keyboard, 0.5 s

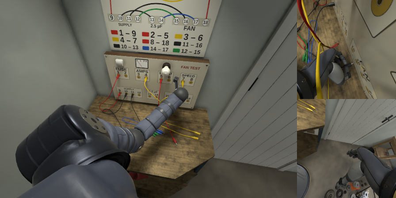R 361 568 -24, -7 99 -13, 68 14 72, 96, tips 15 -12 123, 21 106 124, 4 106 125, -13 107 122, -28 104 102. L 168 643 573, 52 76 39, 85 -50 -16, 1, tips 17 -35 106, 19 -57 108, 7 -45 64, -10 -43 57, -22 -42 52. Base. Head 49 46. Camera 728, 0 72 70, 100 0 0

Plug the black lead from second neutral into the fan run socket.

L> r1 w8 x1 thumb 0 -1 -1 index 0 1 -1 ring 0 0 -1 little 1 0 -1
